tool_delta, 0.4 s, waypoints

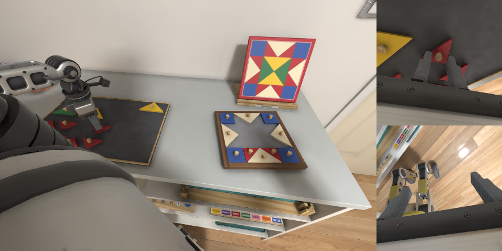R 378 194 -84, 0 100 0, 78 0 -63, 110. L -334 411 389, -1 100 0, 55 0 -83, 29. Base. Head 39 47. Camera 1253, 0 74 68, 100 0 0

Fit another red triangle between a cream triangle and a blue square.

R500500500 L500499510500500500500 B500500500 E500500
